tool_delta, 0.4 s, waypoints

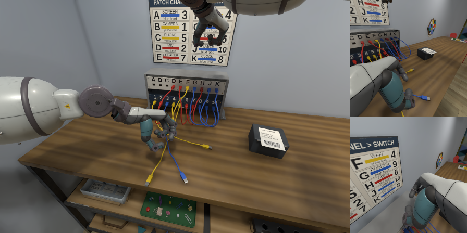R 129 88 660, -13 84 53, 97 -1 26, 14, tips 24 34 133, 26 82 135, 9 55 92. L -27 349 350, 44 83 -33, -62 2 -78, 14, tips 24 -34 133, 26 -83 135, 8 -54 93. Base. Head -5 34. Camera 459, 0 56 83, 100 0 0

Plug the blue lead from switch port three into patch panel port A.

R500500501500500500501t500500500i500500500m500500500 L524513601482500527501t500501500i500500500m500500500 B500500500 E500500
